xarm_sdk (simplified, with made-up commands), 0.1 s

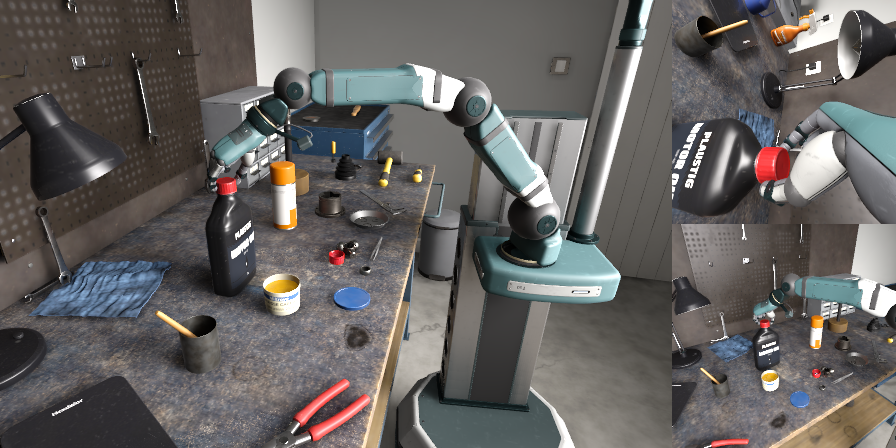R 257 -682 1101, -31 -40 -86, 77 -64 1, 24, tips 14 18 124, 15 71 126, 7 44 68. Camera 1080 -351 1400, -90 -11 -42, -12 99 0
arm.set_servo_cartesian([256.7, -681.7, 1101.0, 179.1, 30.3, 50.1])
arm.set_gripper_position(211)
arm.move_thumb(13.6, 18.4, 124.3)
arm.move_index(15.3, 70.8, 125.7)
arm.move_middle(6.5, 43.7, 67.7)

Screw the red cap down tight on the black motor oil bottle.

arm.set_servo_cartesian([255.6, -682.7, 1100.4, 179.3, 17.1, 37.1])
arm.set_gripper_position(78)
arm.move_thumb(15.2, 26.0, 124.1)
arm.move_index(16.1, 64.3, 124.6)
arm.move_middle(6.5, 43.7, 65.4)
